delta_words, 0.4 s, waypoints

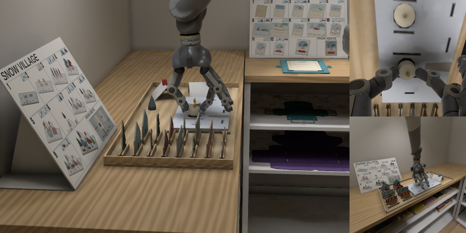R 47 472 1582, 5 100 -1, 99 -5 -12, 29, tips 0 -28 176, 30 99 175, 0 24 178, -30 99 175. Base. Camera 531, -1 31 95, 100 2 0

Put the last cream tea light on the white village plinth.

R down 9 tipaway 0 close 14t500510497i500500500m500486495r500500500 B501500500
